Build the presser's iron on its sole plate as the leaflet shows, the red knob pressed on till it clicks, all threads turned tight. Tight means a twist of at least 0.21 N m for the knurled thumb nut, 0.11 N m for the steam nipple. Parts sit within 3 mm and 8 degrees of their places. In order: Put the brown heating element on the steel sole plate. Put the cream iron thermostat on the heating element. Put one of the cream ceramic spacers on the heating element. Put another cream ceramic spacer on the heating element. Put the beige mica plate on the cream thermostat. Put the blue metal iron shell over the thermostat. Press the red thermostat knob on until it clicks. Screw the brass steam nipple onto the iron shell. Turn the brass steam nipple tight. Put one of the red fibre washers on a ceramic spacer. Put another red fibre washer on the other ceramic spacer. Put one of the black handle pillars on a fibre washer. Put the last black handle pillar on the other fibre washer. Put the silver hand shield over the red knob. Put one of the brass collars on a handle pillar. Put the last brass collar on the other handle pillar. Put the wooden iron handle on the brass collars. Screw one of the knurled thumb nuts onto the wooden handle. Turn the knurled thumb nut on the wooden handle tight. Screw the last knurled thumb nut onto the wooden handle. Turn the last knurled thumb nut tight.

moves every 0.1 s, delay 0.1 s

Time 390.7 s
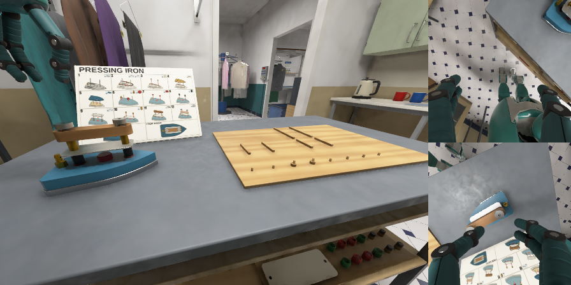C522 R425497322496600501401496511050t500465646i512533647m488533646e472447262 L432477233500600499562500579126t500575645i512426647m488426647e399449174 E448523

hold
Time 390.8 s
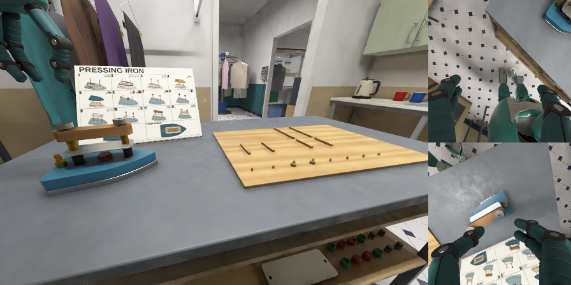C522 R425497322496600501401496511050t500465646i512533647m488533647e472447262 L432477233500600499562500579126t500575645i512426647m488426647e399448174 E448523

done
